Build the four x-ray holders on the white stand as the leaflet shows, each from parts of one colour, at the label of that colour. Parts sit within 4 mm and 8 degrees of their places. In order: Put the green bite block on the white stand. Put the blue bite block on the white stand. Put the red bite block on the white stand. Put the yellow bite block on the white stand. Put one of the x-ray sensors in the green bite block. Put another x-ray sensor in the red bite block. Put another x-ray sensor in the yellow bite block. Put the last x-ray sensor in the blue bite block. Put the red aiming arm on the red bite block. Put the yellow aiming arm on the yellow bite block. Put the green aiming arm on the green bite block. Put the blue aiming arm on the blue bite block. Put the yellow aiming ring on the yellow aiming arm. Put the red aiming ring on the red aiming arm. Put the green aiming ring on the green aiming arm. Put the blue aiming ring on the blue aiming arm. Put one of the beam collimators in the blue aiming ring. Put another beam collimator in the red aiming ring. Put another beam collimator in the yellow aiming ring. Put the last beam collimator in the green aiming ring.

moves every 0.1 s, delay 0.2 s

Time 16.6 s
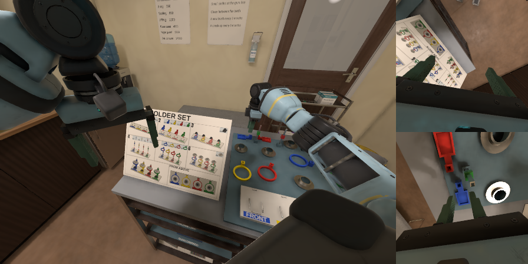C535 R573612400501600499477499403032e587562325 L461553303500600500410500456110e405532261

hold
hold
hold
hold
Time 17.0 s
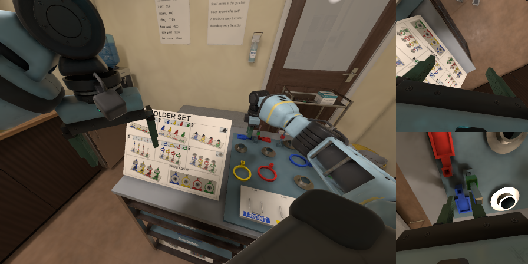C535 R573616400501600500477500403032e587564325 L461553303500600500410500456110e405532261

R501503502
R501507503
R501510501
R501512500
R501510500
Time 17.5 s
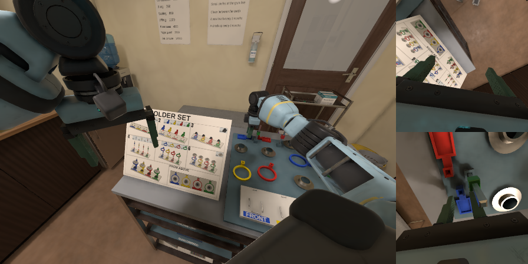C535 R573618401501600500477500403032e586565325 L461553303500600500410500456110e405532261

R500507500
R500504500
hold
hold
